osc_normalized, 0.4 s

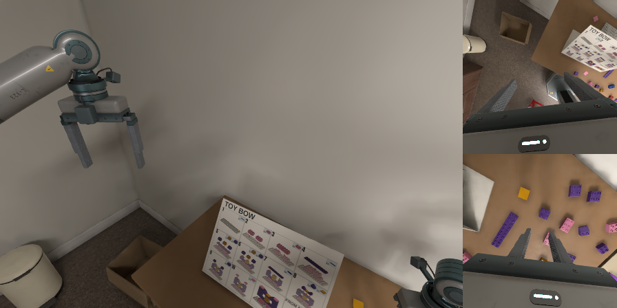R 400 -467 862, 2 0 -100, -23 -97 0, 48. L 598 311 1279, 0 0 -100, 0 -100 0, 128. Base. Camera 145 0 1569, 86 2 -50, 2 -100 0

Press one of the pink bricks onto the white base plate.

[-0.153, -0.131, -0.230, 0.006, 0.024, -0.048, 0.25, 0.000, 0.000, 0.000, 0.000, 0.000, 0.000, -1.00, 0.000, 0.000, 0.000]
